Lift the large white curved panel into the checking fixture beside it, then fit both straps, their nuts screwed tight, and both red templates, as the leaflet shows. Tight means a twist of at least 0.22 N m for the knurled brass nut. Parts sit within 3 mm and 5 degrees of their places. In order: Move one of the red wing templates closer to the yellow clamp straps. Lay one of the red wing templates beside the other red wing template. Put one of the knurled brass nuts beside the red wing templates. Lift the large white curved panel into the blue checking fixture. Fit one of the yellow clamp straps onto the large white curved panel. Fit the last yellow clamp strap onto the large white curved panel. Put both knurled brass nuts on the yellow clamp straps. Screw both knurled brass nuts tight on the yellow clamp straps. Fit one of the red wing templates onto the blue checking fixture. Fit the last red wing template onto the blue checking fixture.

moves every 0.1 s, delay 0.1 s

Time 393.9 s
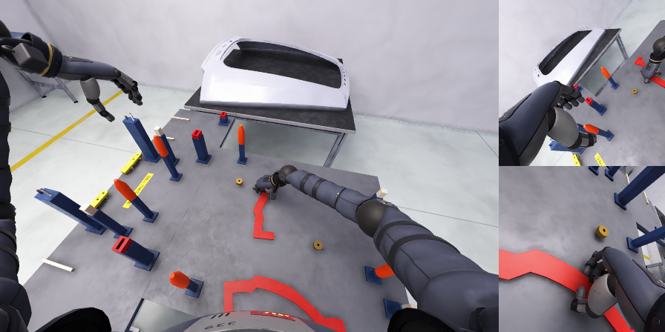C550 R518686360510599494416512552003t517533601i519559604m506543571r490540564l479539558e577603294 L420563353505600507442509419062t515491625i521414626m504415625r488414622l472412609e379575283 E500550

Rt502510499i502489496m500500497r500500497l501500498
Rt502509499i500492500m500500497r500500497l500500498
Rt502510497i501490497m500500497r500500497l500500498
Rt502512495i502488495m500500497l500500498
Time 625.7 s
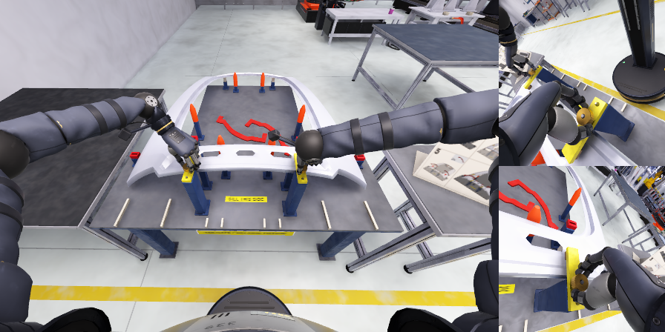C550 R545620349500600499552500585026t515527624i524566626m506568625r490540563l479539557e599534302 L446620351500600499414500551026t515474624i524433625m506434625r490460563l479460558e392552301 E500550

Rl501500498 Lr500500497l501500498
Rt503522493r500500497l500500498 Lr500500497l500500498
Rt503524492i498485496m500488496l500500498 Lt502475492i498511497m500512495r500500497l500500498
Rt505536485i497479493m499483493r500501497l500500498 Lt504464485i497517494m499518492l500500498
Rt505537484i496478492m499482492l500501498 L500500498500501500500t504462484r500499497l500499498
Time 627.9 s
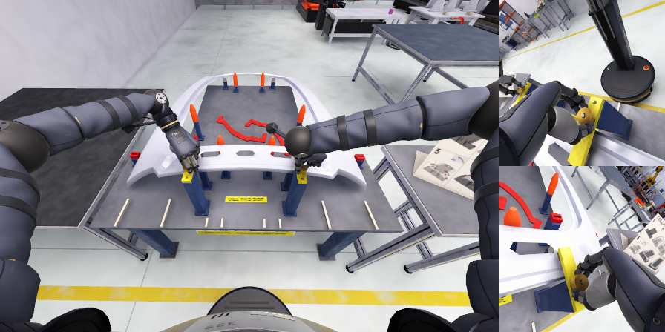C550 R545620349499600500572501569024t514527624i525565626m506568625r490543556l478542551e594535305 L446620351500600499429500571024t519474624i523433625m505436625r490457556l478458551e397553305 E500550

R500499498500512500500e489499505 L499500498500513500500
R500499498500519500500 L499500498500520500500t495462483m500517492e515497509
R500499498499522500500 L499500498500523500500
R500499498499520500500t509538483i496476491 L499500498500520500500
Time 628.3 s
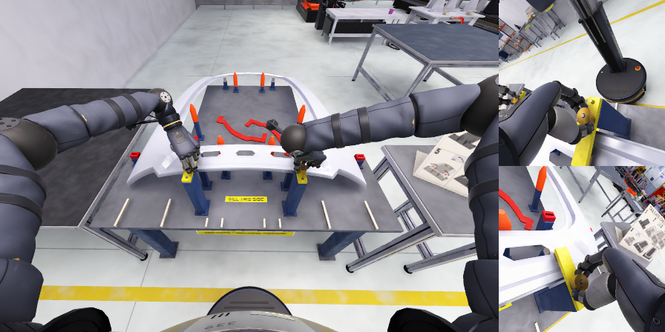C550 R545620349499600500584501554024t514527624i525565626m506568625r490543556l478542551e589536308 L446620351500600500445501583024t518473624i523433625m505436625r490457556l478458551e403552308 E500550

Lt493463483
R500499497500504500500
Rt511538482m499480491 L499499498500502500500
hold
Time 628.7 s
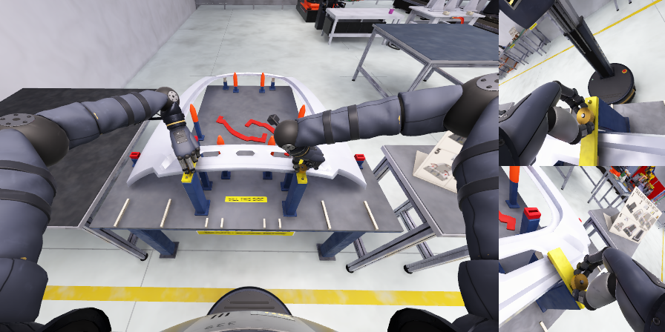C550 R545620349499600500591501542024t513527624i527564626m507568625r490543556l478542551e588537309 L446620351500600499456501590024t519473624i522433625m504436625r490457556l478458551e404552309 E500550

hold
R500499498500511500500 L499500498500511500500t491463483i499519494
R500499498500521500500t512538482i493477490 L499500498500521500500
R500499498499525500500 L500500498500525500500
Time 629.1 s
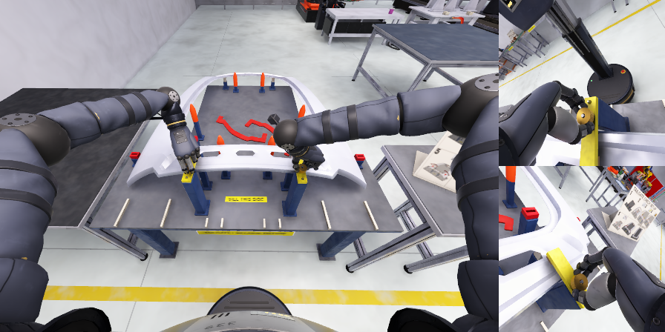C550 R545620349499600500595500533024t513527624i527564626m507568625r490543556l478542551e586538310 L446620351500600499466501594024t518473624i523434625m504435625r490457556l478458551e407553310 E500550

R500499497499524500500 L501500499500524500500e516496508
R499499495499515500500 L501499499500516500500t490463483i499518494m501518492
R499499494499506500500t505536483i497478491
hold
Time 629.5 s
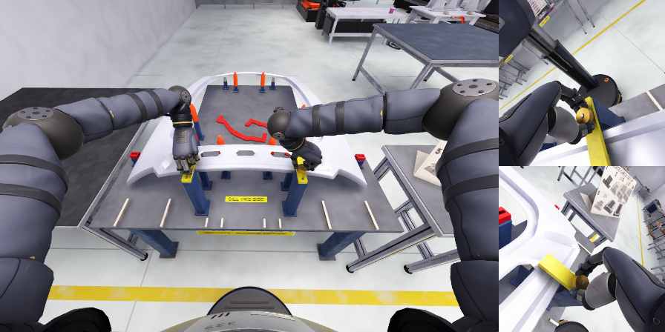C550 R545620350500600500600500508023t518528624i523564626m507568625r490543556l478542551e583540311 L445620351500600499491501600023t520472624i524434625m505435625r490457556l478458551e410551311 E500550

L502499498501502500500i497516494m501519491
L502499498
hold
Rt505536484m498479491 L502499498500503500500
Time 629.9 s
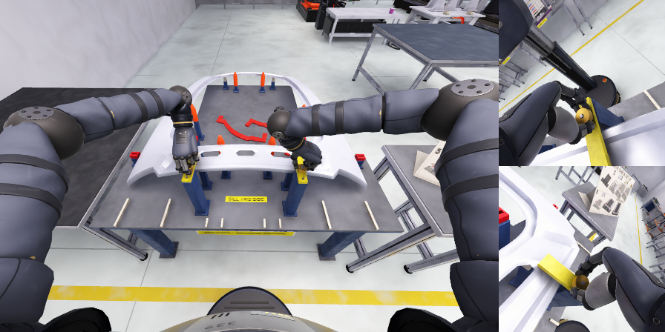C550 R546620350500600500600500507023t518529624i523564626m507568625r490543556l478542551e583540311 L445620351500600499491501600023t519472624i526436625m505434625r490457556l478458551e411551311 E500550

L502499498500511500500
L502499498501520500500
L503499498501525499500i497514496
L503499498500525499500
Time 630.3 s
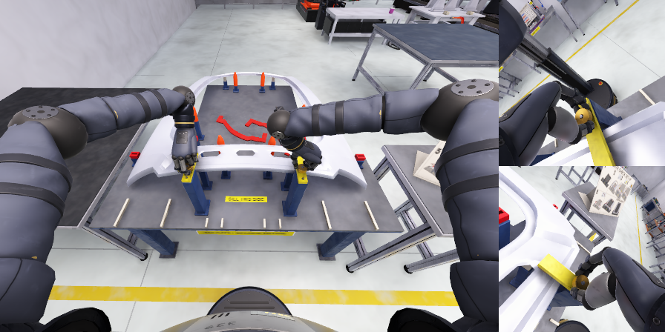C550 R546620350500600500600500507023t518528624i522564626m507568625r490543556l478542551e583540311 L445620351500600499510501600022t521472624i525436625m505434625r490457556l478458551e413551312 E500550

Rt504536484i498479492 L502499498500517500500
hold
hold
Lt488467485i497509496m500522490
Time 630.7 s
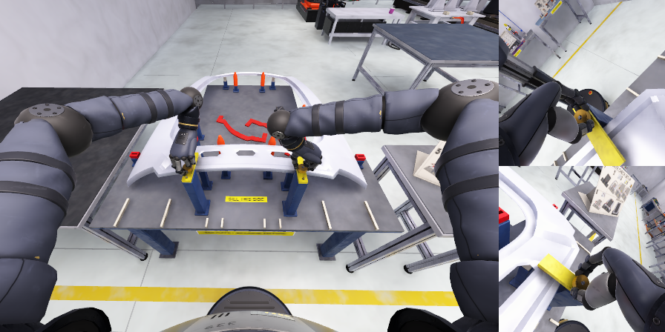C550 R546620350500600500600500507023t518529624i524564626m507569625r490543556l478542551e584540310 L445620351499600499527501596019t520470623i525440624m506433626r490457556l478458551e415551313 E500550

Rt502528489i498484494m499483493 Lt494474490i498507497m500517493
Rt501510497i499494498m499494498 Lt496491497i499502499m500506498
Rt500499500i500501500m500501500 Lt500501500i501500500m499500500
Rt500498500i499502500m500502500 Lt499502500i500498500m499498500
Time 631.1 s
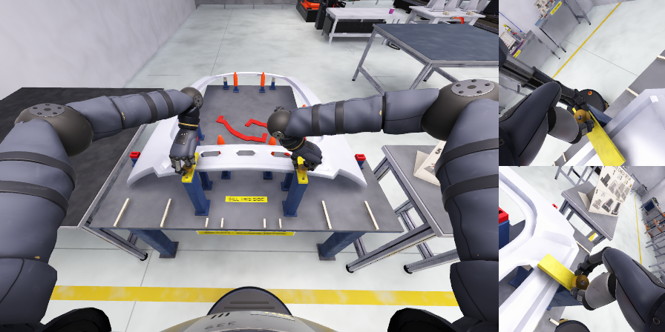C550 R546620349500600500600500507024t518528624i525565626m507570626r490543556l478542551e584540311 L445620351499600499528501596021t521470623i525439624m507432626r490457556l478458551e415550313 E500550

R500499495t500497500i499502500m500502500 Lt498503500i500497500m499497500
Rt499496500i499502500m500503500 Lt497503500i500497500m499496500
Rt498487500i499511499m499510500r500498503l501498502 Lt493512500i500486500m500489499r500500503l501502502
Rt498489501i499513499m499508500r500497504l500499503 Lt493513500i500483500m500492499r500501504l500501503
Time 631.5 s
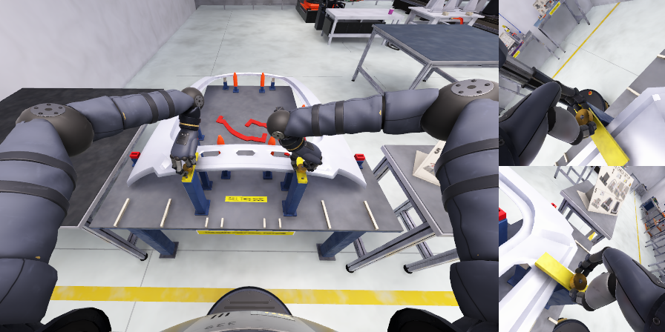C550 R545620349500600499600500506033t518524624i524570626m507573626r490543556l478542551e583540311 L446620351500600499529501596031t521476624i526434625m506428626r490457556l478458551e415551314 E500550

R499500500t498493500i499510499m499504499r500498506l501498506 Lt494511500i498487500r500502507l500502505
Ri500502500l500499503 Lt498503500i498496500r499501504l500501503
R500497500t499500500m500499500r500500502l501498503 L499497500i499501501r499499503l500500502
R501484500i501498500r500500502l501499503e501488498 L499485500t500498501m501499501r500500502l501500502e497489499
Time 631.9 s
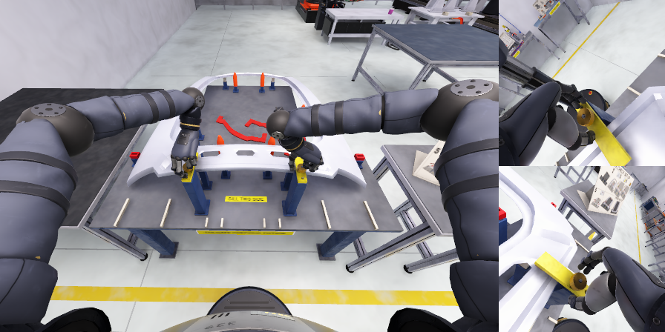C550 R545620349500600499600501506050t516515624i523581625m506579625r490540562l478540556e583540311 L446620351500600499529501596052t515487624i524420625m506421625r490459562l478460556e415550314 E500550

R502470500500498500500r500500502e505480495 L499472500500498500500r500500502e496482498
R506468499501491500500i500499500r500500502l500500502e513479491 L498470500501491500500t500499500i500501500l500500502
R511474499501482500500r500500502e521481487 L495476499501482500500m500501500r500501501l500500502
R515480501501474501500e529483482 L492482500500474499500r500501501
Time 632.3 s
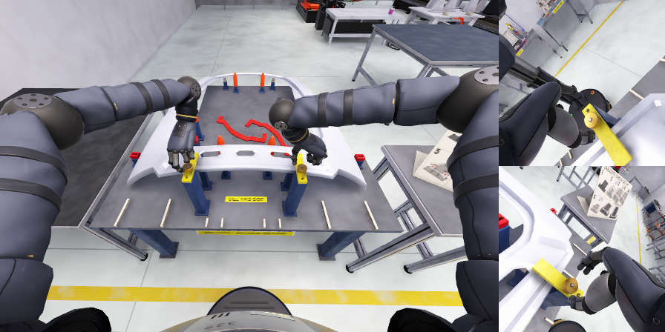C550 R547609349499600500599501516049t515515625i524579625m506579625r490540565l479539559e589532308 L445610351500600500520500598050t515485625i524421626m507421626r490459564l478460558e412544312 E500550

R517485502501470501500e534486478 L491487501500470499500
R518487501502469500500e536490475 L489490501500469499500r500500501l501501500
R518486501502468500500i500501500m500501500e537493472 L489490500501469499500r500500501
R517486500502468500500e538496469 L490489499501468499500
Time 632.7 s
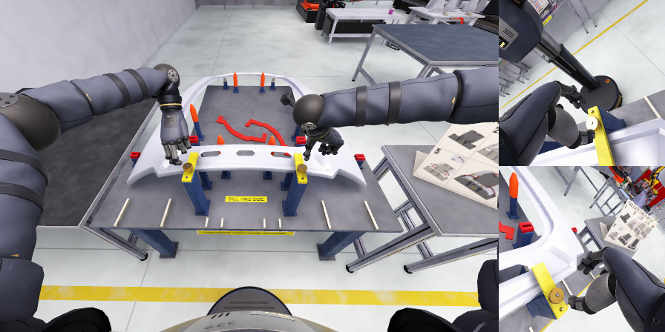C550 R554602350498600502582500558049t515515625i524579625m506579625r490540566l479539559e604527297 L441604352501600500475500597049t515485624i524421626m507421626r490460566l479461559e402543308 E500550

R518486500502468500500e538500465 L490489499501468499500i500499500m500499500
R518487500502468500500e538505462 L490490500500469499500t500501500
R518487501502469500500t500499500e535507461 L490490501500469498500
R518486501502469500500e532509460 L489490501500469498500
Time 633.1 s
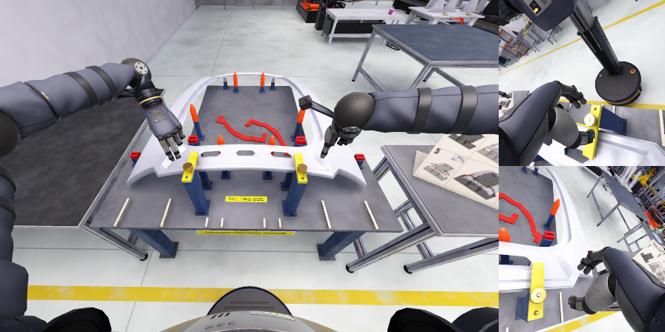C550 R562596350497600503545498589050t515515625i524580625m506580625r490540566l479539559e620528281 L436599352501600502433500574050t515485624i524420626m507421626r490460566l479461559e391542300 E500550

R518486501502468500500e528513461 L489490500500469499500
R518486500502468499500e523514464 L489490499500468499500
R519486501503468499500m500501500e518511467 L490490500501468498500
R518487501503468499500e514511472 L490489500501469498500
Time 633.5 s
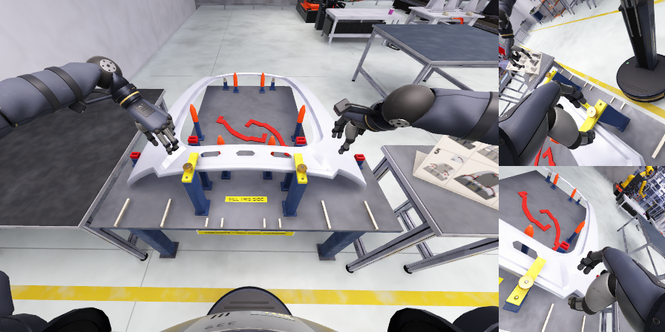C550 R570590350496600504499496600051t515514625i524580625m506580625r490540566l479539559e630533265 L432595352502600503406501534051t515486624i524420626m507420626r490460566l479461559e380541289 E500550

R518487501503468499500 L489490500500469498500
R518487501503468499500 L489490500500469498500
R517488501502470499500 L490490501500469498500
R511492501502481499500 L490490501500468498500e485496472
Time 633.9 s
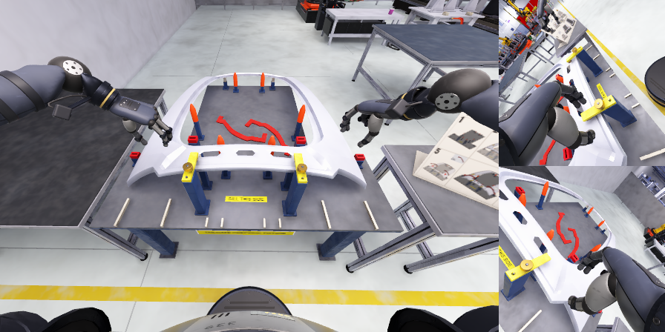C550 R578584351495600507453492588051t515514625i524580625m506580625r490540566l479539559e633537258 L427590352503600505401504488051t515486624i524420626m507420626r490460566l479461559e371540277 E500550

L489490500499468497500m500499500e487495473
L489489500499469497500
L489490500500469498500
L490490500500469498500
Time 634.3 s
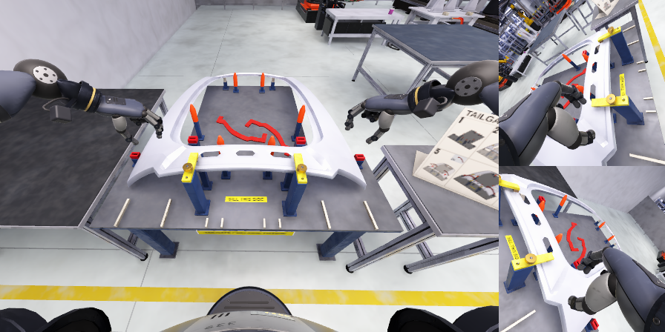C550 R579583351495600507444491582051t515514625i524580625m506580625r490540566l479539559e633538258 L423586353504600505418507443051t515486624i524420626m507420626r490460566l479461559e366539266 E500550

R500500500 L491490500499471497500
L495494500499481498500
hold
hold
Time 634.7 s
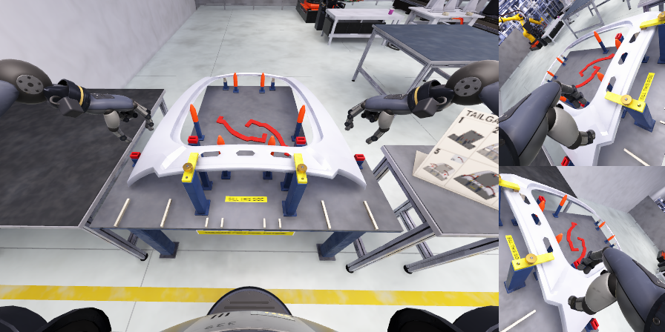C550 R579583351495600507444491582051t515514625i524580625m506580625r490540566l479539559e633538258 L420583353505600507442508419051t515486624i524420626m507420626r490460566l479461559e364539261 E500550

hold
hold
hold
R500500500
hold
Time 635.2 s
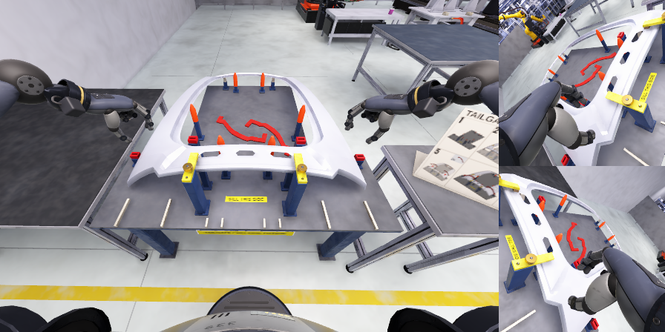C550 R579583351495600507444491582051t515514625i524580625m506580625r490540566l479539559e633538258 L420583353505600506442508419051t515486624i524420626m507420626r490460566l479461559e364539261 E500550

hold
B502500499
R500500500 B510500495
B520500489
B531500484
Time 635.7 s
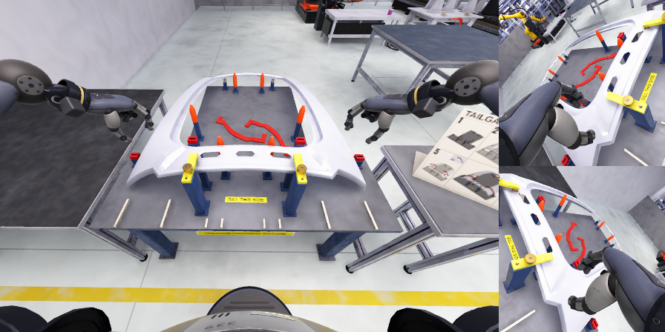C549 R579583352495600508444491582051t515514625i524580625m506580625r490540566l479539559e633538260 L420583353505600507442509419051t515486624i524420626m507420626r490460566l479461559e365539265 E500550

B540499479
L501502505 B548499474
B555498471
B561498469
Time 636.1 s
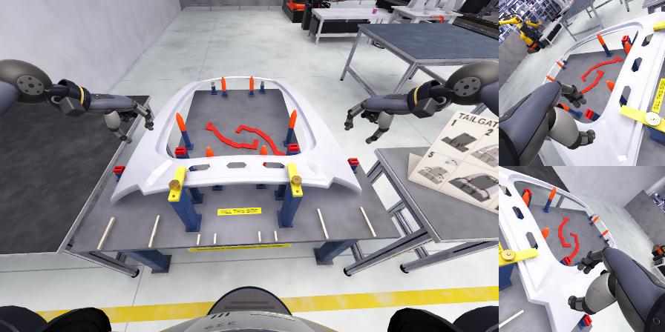C550 R579583351495600507444491582051t515514625i524580625m506580625r490540566l479539559e634538260 L420583353505600506442508419051t515486624i524420626m507420626r490460566l479461559e365539267 E500550

B565498467
R501501501 B566498466
R501501501 B566498465
B565498466
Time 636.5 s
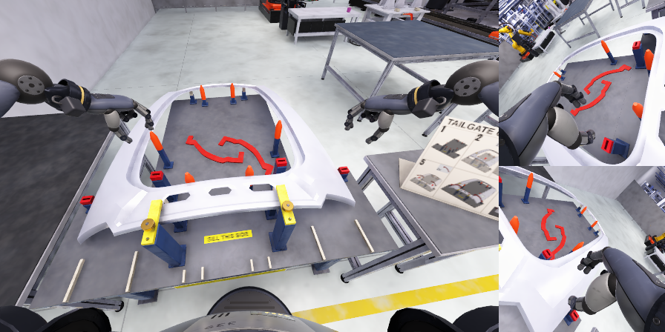C550 R579583351495600507444491582051t515514625i524580625m506580625r490540566l479539559e634538260 L420583353505600506442508419051t515486624i524420626m507420626r490460566l479461559e365539267 E500550

B562498468
B557498471
B550499475
B542499479
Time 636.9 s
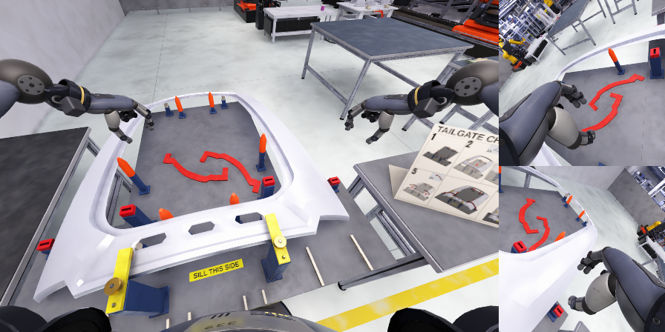C550 R579583351495600507444491582051t515514625i524580625m506580625r490540566l479539559e633538259 L420583353505600506442508419051t515486624i524420626m507420626r490460566l479461559e365539264 E500550

B532499483
R499498497 L499498496 B522499488
B512500495
hold
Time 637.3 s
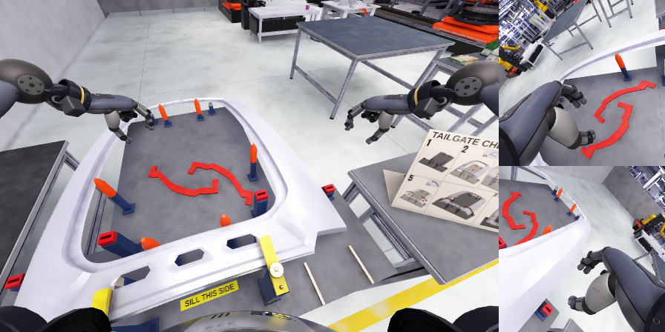C550 R579583351495600507444491582051t515514625i524580625m506580625r490540566l479539559e633538258 L420583353505600506442508419051t515486624i524420626m507420626r490460566l479461559e364539261 E500550

hold
hold
hold
hold
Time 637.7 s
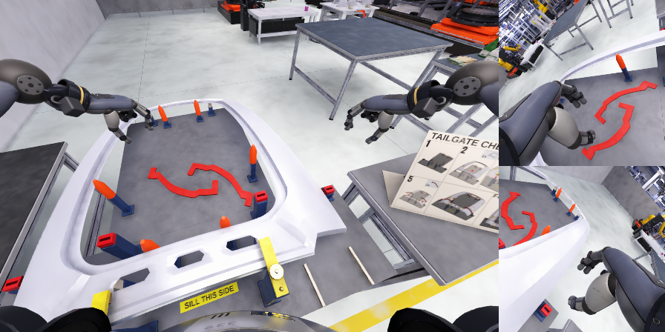C550 R579583351495600507444491582051t515514625i524580625m506580625r490540566l479539559e633538259 L420583353505600506442508419051t515486624i524420626m507420626r490460566l479461559e365539262 E500550

hold
R500505500e500505500 L500505500e500505500
R500512499e500513500 L500513499e500513500
R500519499e500519500 L500519499e500519500
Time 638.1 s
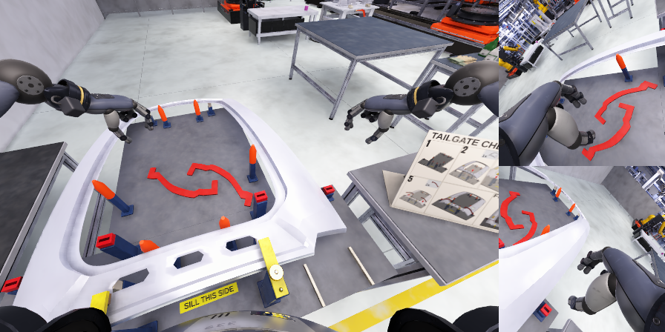C550 R579583351495600507444491582051t515514625i524580625m506580625r490540566l479539559e633539258 L420583353505600506442508419051t515486624i524420626m507420626r490460566l479461559e364540261 E500550

R500519500e500520500 L500519500e500520500
R500515501e500516500 L500514501e500516500
L500506500
R499500500 L499500499
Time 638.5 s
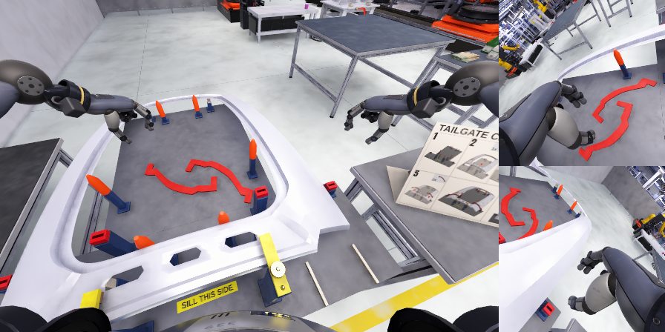C550 R579583351495600507444491582051t515514625i524580625m506580625r490540566l479539559e633538258 L420583353505600506442508419051t515486624i524420626m507420626r490460566l479461559e364539261 E500550

hold
hold
R500501500 L500501500
Li500499500
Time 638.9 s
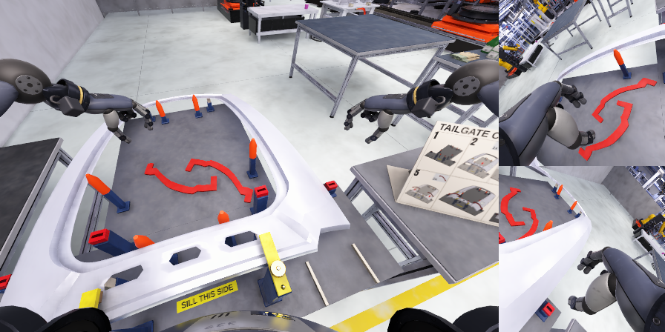C550 R579583351495600507444491582051t515514625i524580625m506580625r490540566l479539559e633538259 L419583353505600506442508419051t515486624i524420626m507420626r490460566l479461559e364539261 E500550

Lt500503501i499496501m499505498
Lt500511501i497487501m498521488
Lt500519500i495482500m499534469
Lt500522498i494481498m500530460
